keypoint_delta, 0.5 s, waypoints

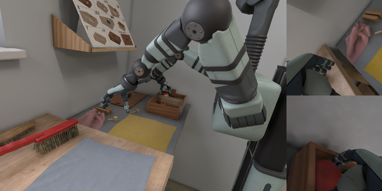R 208 384 1219, 7 100 4, 86 -8 50, 70, tips 12 -2 105, 20 80 105, 5 80 105, -8 34 55. L -81 272 610, 0 100 0, 92 0 -38, 81, tips 13 10 103, 18 -89 104, 3 -89 105, -11 -90 102. Base. Camera 1259, 3 32 95, 99 -10 0

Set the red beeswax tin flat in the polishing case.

R500504501511499505489501491t500508500i500492500m500492500r500500500 L500500500499501499499501499 B500500500
